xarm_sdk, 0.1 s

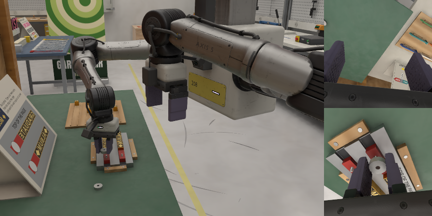R 419 -96 63, 0 0 -100, 82 -57 1, 24. L 380 251 310, 0 0 -100, 0 100 0, 94. Base. Camera 706 846 551, -44 -83 -34, -88 47 0
right.set_servo_cartesian([419.3, -96.2, 63.3, 179.7, 0.0, 55.1])
right.set_gripper_position(220)
left.set_servo_cartesian([379.8, 250.8, 310.1, -179.9, 0.0, -180.0])
left.set_gripper_position(850)
base.move(0.0, 0.0, 0.0)

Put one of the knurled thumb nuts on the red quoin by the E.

right.set_servo_cartesian([412.2, -99.7, 56.3, 180.4, 0.2, 58.1])
right.set_gripper_position(133)
left.set_servo_cartesian([380.1, 251.3, 308.9, -180.0, 0.0, -180.0])
